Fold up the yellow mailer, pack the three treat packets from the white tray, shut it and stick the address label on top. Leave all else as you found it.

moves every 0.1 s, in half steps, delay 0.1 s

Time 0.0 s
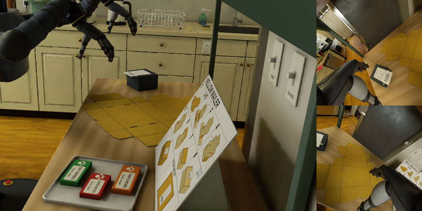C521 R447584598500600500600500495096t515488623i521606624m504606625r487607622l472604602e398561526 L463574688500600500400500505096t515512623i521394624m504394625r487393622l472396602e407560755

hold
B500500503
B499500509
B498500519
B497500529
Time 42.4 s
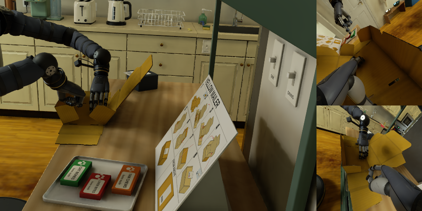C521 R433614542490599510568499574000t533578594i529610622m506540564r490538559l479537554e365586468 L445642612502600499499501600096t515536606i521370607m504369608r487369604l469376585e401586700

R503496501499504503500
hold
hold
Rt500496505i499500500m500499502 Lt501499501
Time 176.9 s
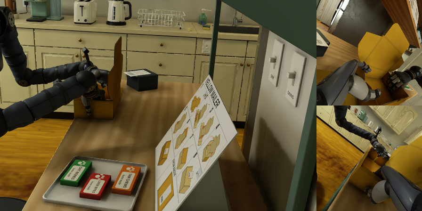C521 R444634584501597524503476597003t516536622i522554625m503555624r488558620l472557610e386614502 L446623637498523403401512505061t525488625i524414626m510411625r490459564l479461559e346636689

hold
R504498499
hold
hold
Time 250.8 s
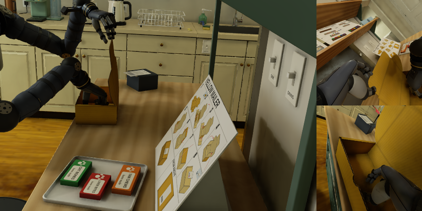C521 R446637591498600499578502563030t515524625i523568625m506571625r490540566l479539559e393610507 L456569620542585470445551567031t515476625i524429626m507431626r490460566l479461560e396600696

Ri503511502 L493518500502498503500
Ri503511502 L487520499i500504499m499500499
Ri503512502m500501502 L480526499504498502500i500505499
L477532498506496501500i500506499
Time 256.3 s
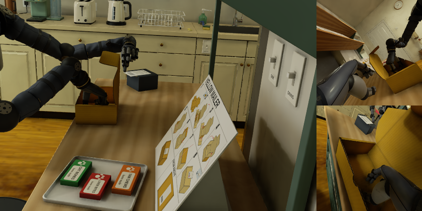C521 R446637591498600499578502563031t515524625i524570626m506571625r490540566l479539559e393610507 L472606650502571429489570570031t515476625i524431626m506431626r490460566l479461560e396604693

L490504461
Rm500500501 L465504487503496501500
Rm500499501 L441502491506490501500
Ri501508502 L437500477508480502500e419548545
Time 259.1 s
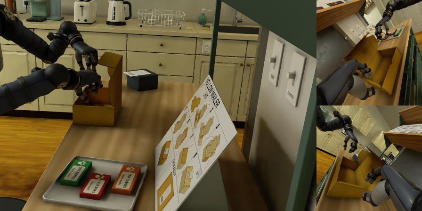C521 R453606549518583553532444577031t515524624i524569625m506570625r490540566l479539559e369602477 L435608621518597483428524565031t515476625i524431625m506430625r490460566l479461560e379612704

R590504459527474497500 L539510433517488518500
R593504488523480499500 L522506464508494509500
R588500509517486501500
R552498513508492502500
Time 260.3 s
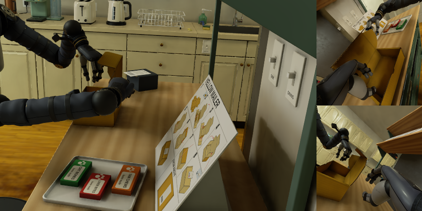C521 R474605545509571570518430569031t515524624i524569625m506570625r490540566l479539559e392601496 L440609613510599491423513562031t515476625i524431625m506430625r490460566l479461560e391611692

hold
hold
L524520474507504507500
L545540448513506516500
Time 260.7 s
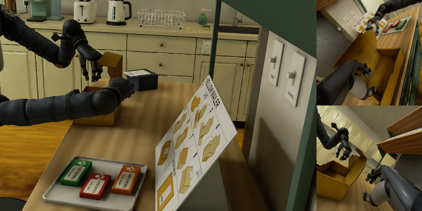C521 R474605545509571570519430569031t515524624i524569625m506570625r490540566l479539559e392601496 L440610612510599492423513562031t515476625i524431625m506430625r490460566l479461560e391611693

L545550448515508519500
L532558464517508518500
L516568484509504511500
L503576498
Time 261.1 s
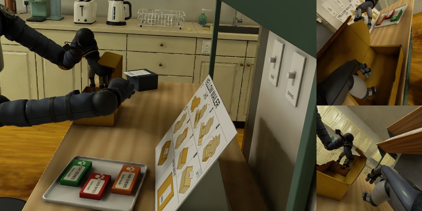C521 R475606545509571570519430569031t515524624i524569625m506570625r490540566l479539559e392601496 L448624603496600504426494567031t515476625i524431625m506430625r490460566l479461560e398611680

L497574502
R498500504 L498564501
R487504523500506500500 L500552500
R470508542500512500500 L500542500
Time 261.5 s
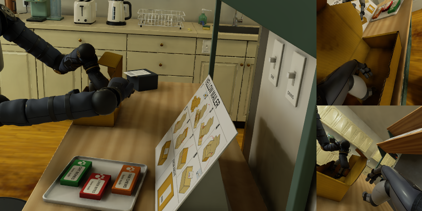C521 R474606546509571570519430569031t515524624i524569625m506570625r490540566l479539559e392601496 L448637603496600503426495567031t515476625i524431625m506430625r490460566l479461560e394615681

R450502536497504499500 L497532502
R438500522494496502500 Li501496501
R443500531491502504500
R453502548491516504500i500501500e450506461 Li501496502m501498502
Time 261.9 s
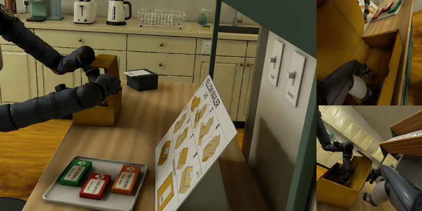C521 R462606553511574567521433571030t515524624i524568625m506570625r490540566l479539559e382607491 L449637603498600502426497567029t515476625i523433624m506432624r490460566l479461560e392616682

R466506564493532504500 Lt500499500i501495502
R480510571495544503500i501506502 Li501494502m501497502
R497510564498542501500i501507502 Li501493502m501496502
R507512558500536500500i501507501m501505501e494488487 Lt501498499i501492502
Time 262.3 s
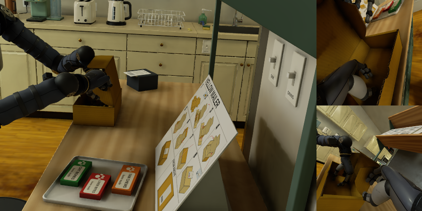C521 R456607566528577557543437564027t515524624i524569626m505564624r490540566l479539559e370608482 L449637603498600502426497567028t515477625i523435624m506433624r490460566l479461560e392617682

R515512550500534500500m502507502e507488496 L496532501503502505500i502491502m501495502
R524508539500530500500i500499500m501506502 Li502491502m500495502
R537506530500528500500i500498500m501505502 Lt500498500i502490503m500494503
R532500512500514500500m501505501 Lt500500501i502489503
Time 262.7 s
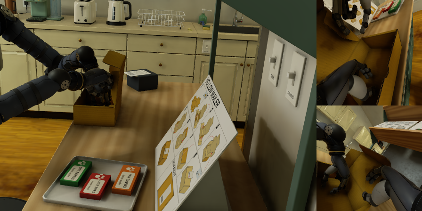C521 R459608574539577550555436554031t515524624i524571626m507568625r490540566l479539559e372607483 L449637603499600502426498567027t515475624i523434624m507433624r490460566l479461560e392617682

R500494486500490500500 Lm500493503
R472490461500472500500m500503500e480456453 Lt500501500i503488502
R473492448498462501500e478484474 L496532501i503487502m500493502
R491498443499456503500e497506502
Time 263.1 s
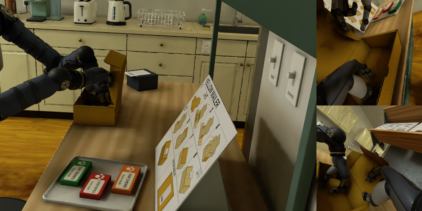C521 R456606570535577553550437559032t515524624i524570626m507572626r490540566l479539559e372605481 L449637603499600501426498567027t515475624i523434625m506432625r490460566l479461560e392617682

R509500441503450501500m499500500e522512522 L497524499i503487502m500493502
R528502433506446498500m499499500 L497498499504500507500i503487502
R522500432506454498500m499498500 L499478496501492502500i503487502
R470494445496486501500m500498500 L507474488494474487500
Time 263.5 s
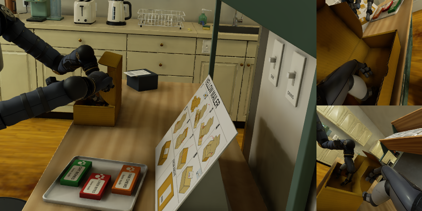C521 R458606555511575565523435572032t515524624i524570626m506571626r490540566l479539559e377606485 L449635603498600502424497565037t515475624i526421627m507425627r490460566l479461560e393616682

R416490460484520501500 L506480484488456475500i499507499m500504499
R393486463477534501500 L507488478485448467500i498510498m500505498
R404486461478538503500e379406410 L518494473483444463500i498510498
R429490459478540507500 L529504471484444462500i499504499m500502499
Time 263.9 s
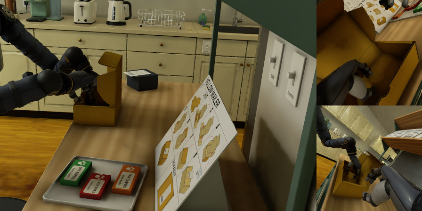C521 R439604545523584549540446574031t515524624i524570626m506570626r490540566l479539559e354594467 L452632598521598494408522532031t515476624i524429625m506430625r490460566l479461560e387624675

R448492455477540513500 L533510473489448462500
R456490452479544519500 L535508481493464468500
R461488449480548523500 L541504489497480481500
R469488446479548526500 L550502495499490491500
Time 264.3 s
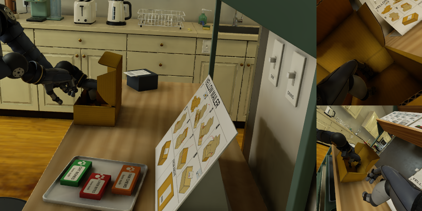C521 R430603536525593529565462566031t515524624i524570626m506570626r490540566l479539559e341570459 L460634594542591497409542506030t515476624i524430625m506430625r490460566l479461560e384629666

R477490443480550528500 L550496500502496499500
R484492436480552528500 L511464502502500511500e529478493
R489490437481548525500 L462428508501502519500e528476496
R493492461488530515500 L437408518500506514500e522480504
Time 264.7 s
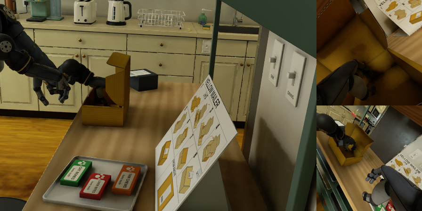C521 R425601520510599505593489536031t515524624i524570626m506570626r490540566l479539559e334551459 L463626595537593499407537504030t515476624i524430625m506430625r490460566l479461560e390625662

R496498486 L435408525500512507500e517484515
L440424540502518506500e509486532
R501500502 L444444557503524508500e501486552
L447460579503532512500
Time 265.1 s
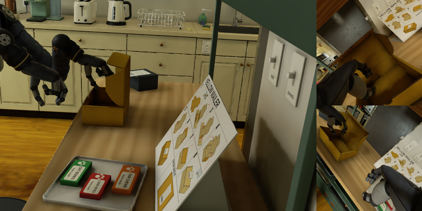C521 R424600518508600503594491532031t515524624i524570626m506570626r490540566l479539559e334551459 L450609603532595495407532516030t515476624i524430625m506430625r490460566l479461560e392622669

L450470598504534514500
L455478605503528512500
L461484603503518512500
L465488603503510512500
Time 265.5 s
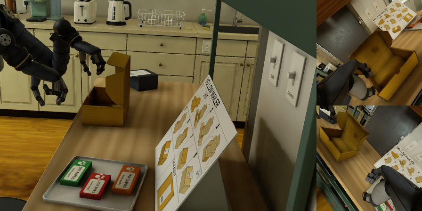C521 R424600518508600503594491532031t515524624i524570626m506570626r490540566l479539559e334551459 L440604624522597491409524535030t515476624i524430625m506430625r490460566l479461560e384619690

L465488603505502511500
L466490604504500509500
L469490605504500509500
L473492607504498509500
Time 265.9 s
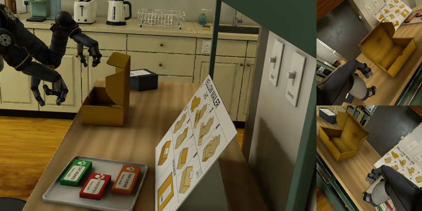C521 R424600518508600503594491532031t515524624i524570626m506570626r490540566l479539559e334551459 L432602647515599494408516537030t515476624i524430625m506430625r490460566l479461560e372615707

L477494607504498509500
L481496609504498509500e430482547
L484498602504498509500e440488533
L492500563
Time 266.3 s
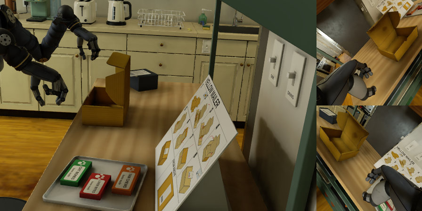C521 R424600518508600503594491532031t515524624i524570626m506570626r490540566l479539559e334551459 L428601668510599496407511536030t515476624i524430625m506430625r490460566l479461560e360611716

L497500521
hold
hold
L500500500
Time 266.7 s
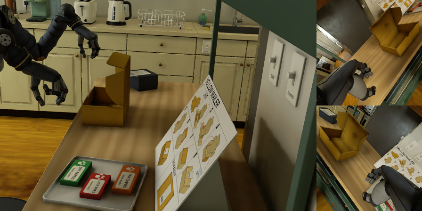C521 R424600518508600503594492532031t515524624i524570626m506570626r490540566l479539559e334551459 L427600673508600497407509536030t515476624i524430625m506430625r490460566l479461560e356610718

hold
R498498501
R496498501
hold
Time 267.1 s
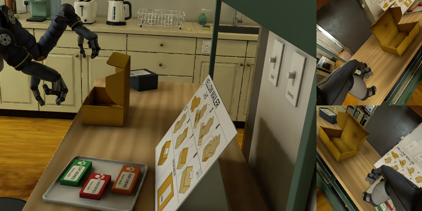C521 R424600518508600503594491532031t515524624i524570626m506570626r490540566l479539559e334550459 L427601673508600497407509535030t515476624i524430625m506430625r490460566l479461560e356610718

hold
hold
hold
R548502439499508503500t500491501i500508500m500509500
R597502379498518504500t500485501i500515500m500515500
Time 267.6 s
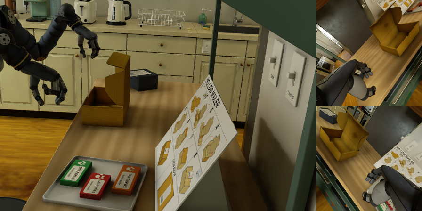C521 R425600517508600502594492532031t515524624i524570626m506570626r490540566l479539559e335553459 L427600673508600497407509535030t515476624i524430625m506430625r490460566l479461560e356610718

R613510357501522504500t500486500e565658504
R611520356501524504500
R602522372498526504500
R590526389496526505500
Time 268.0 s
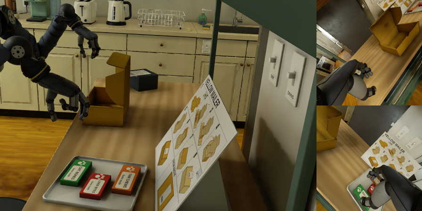C521 R446602490505600502598494517060t515510624i524584626m506584626r490540566l479539559e347577461 L427600673508600497407509536030t515476624i524430625m506430625r490460566l479461560e356610718

R575530407495526503500
R561536423497526502500
R545540441498526504500
R530542463498526504500
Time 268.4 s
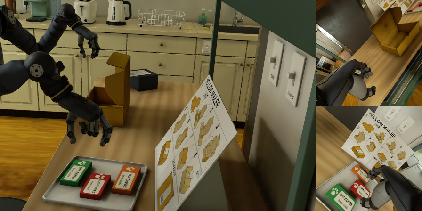C521 R464610467501600501600499496061t515509624i524585626m506585626r490540566l479539559e365587468 L427601673508600497407509535030t515476624i524430625m506430625r490460566l479461560e356610718

R518556481497520502500
R507576493497510499500
R501564497
R498528497
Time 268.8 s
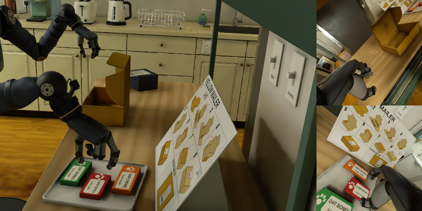C521 R467622464499600500599501485061t515509624i524585626m506585626r490540566l479539559e366591470 L427601673508600497407509535030t515476624i524430625m506430625r490460566l479461560e356610718

hold
hold
hold
R500500500
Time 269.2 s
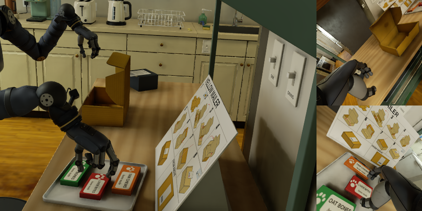C521 R467625464500600500599500485061t515509624i524585626m506585626r490540566l479539559e365592470 L427601673508600497407509535030t515476624i524430625m506430625r490460566l479461560e356610718

hold
R501500497
hold
hold
